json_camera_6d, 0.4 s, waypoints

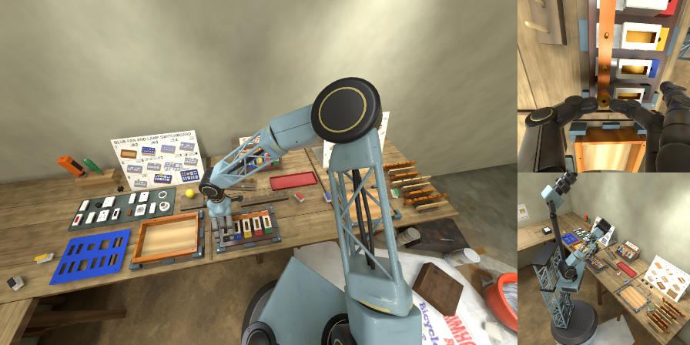R -167 217 830, -1 66 75, 18 74 -65, 16, tips 0 -21 158, 30 102 173, 0 19 161, -30 102 173. Base. Head 35 52. Camera 863, 0 -61 -79
{"arm": {"position": [-0.167, 0.217, 0.830], "rotation": [0.984, -0.131, 0.121, 0.178, 0.742, -0.646], "gripper": 0.016, "thumb": [0.000, -0.021, 0.158], "index": [0.030, 0.102, 0.173], "middle": [0.000, 0.019, 0.161], "ring": [-0.030, 0.102, 0.173]}, "base": [0.000, 0.000, 0.000], "head": [0.615, 0.909]}

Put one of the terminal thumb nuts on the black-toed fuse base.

{"arm": {"position": [-0.167, 0.220, 0.834], "rotation": [0.984, -0.131, 0.122, 0.178, 0.743, -0.645], "gripper": 0.002, "thumb": [0.000, -0.018, 0.156], "index": [0.030, 0.102, 0.173], "middle": [0.000, 0.014, 0.158], "ring": [-0.030, 0.100, 0.174]}, "base": [0.000, 0.000, 0.001], "head": [0.613, 0.909]}
